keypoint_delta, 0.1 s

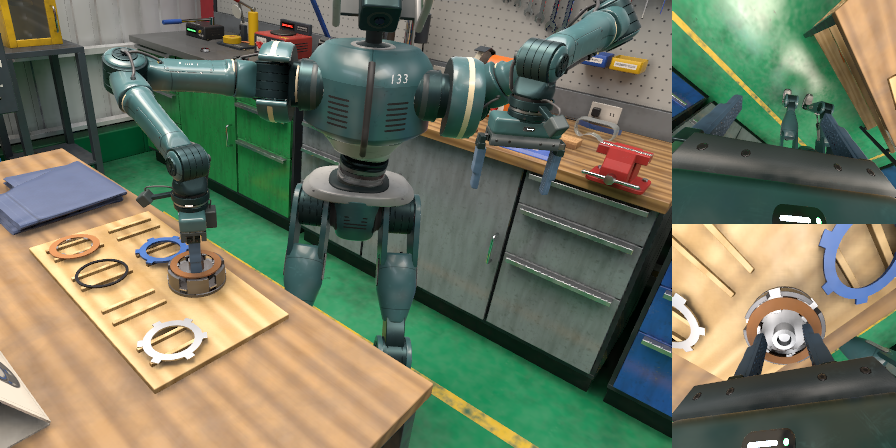R -243 578 858, 0 100 0, -27 0 96, 51. L 328 348 808, 0 100 0, -100 0 7, 110. Base. Camera 644, 3 49 87, 100 -7 0

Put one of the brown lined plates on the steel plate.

R500507500501499496498500504 L500500500 B500500500
